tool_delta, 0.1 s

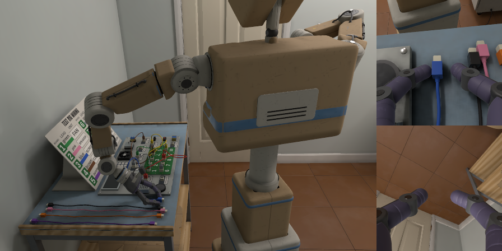R 437 541 1276, -7 98 16, -89 1 -45, 26, tips 0 -21 146, 0 21 147. L -153 758 888, 76 65 -9, -12 0 -99, 21, tips 0 21 146, 0 -16 146. Base. Camera 772, -2 45 89, 100 5 0

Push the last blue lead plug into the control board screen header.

R500500500500500500501t500499500i500501500 L500498501500500500502t500497500i500498501 B500500500
